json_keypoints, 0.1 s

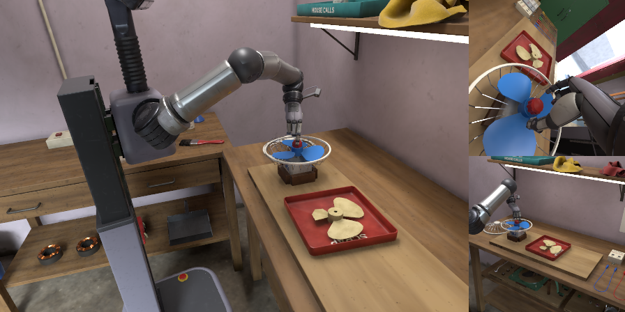R 502 -163 171, 0 0 -100, -53 -85 0, 42, tips 12 2 105, 13 77 105, 5 36 62, -8 34 56. Camera -14 -981 588, 30 85 -44, 92 -38 -9
{"arm": {"points": [502.7, -163.1, 291.1, 518.6, -136.9, 171.0, 486.0, -189.7, 171.2], "thumb": [12.3, 1.8, 104.6], "index": [12.8, 76.8, 105.2], "middle": [5.0, 36.2, 61.9], "ring": [-8.1, 34.0, 55.5]}}

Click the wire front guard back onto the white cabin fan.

{"arm": {"points": [505.3, -157.2, 310.1, 517.0, -128.1, 190.1, 493.4, -185.6, 190.0], "thumb": [11.9, 2.0, 105.0], "index": [12.9, 76.8, 105.1], "middle": [5.0, 36.6, 61.5], "ring": [-8.1, 34.0, 55.6]}}
